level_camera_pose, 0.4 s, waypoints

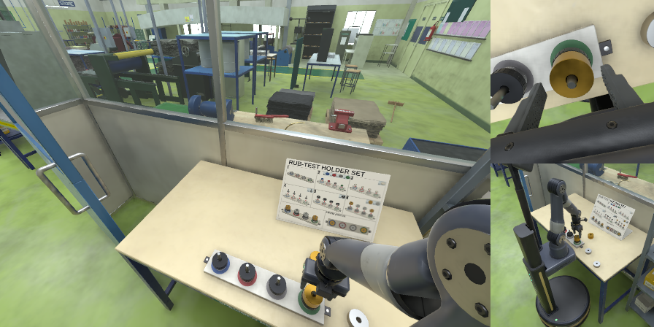R 217 644 208, 0 100 -1, 93 0 -37, 68. Base. Camera 753, 0 61 80, 100 0 0
R554661302500600499593500463068 B500500500

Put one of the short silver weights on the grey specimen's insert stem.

R570655296
